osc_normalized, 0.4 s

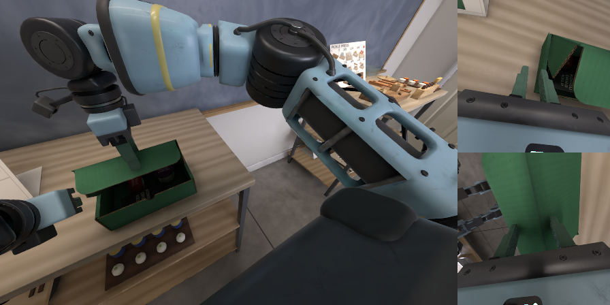R 519 24 183, -6 0 -100, 100 -1 -6, 56. L 499 178 127, 69 0 -73, 1 -100 1, 20. Base. Camera 186 -42 431, 64 -37 -68, -50 -87 0

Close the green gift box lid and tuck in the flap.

[0.000, 0.000, 0.000, 0.000, 0.000, 0.000, -0.01, 0.060, 0.032, -0.019, 0.059, 0.060, -0.426, 0.63, 0.000, 0.000, 0.000]
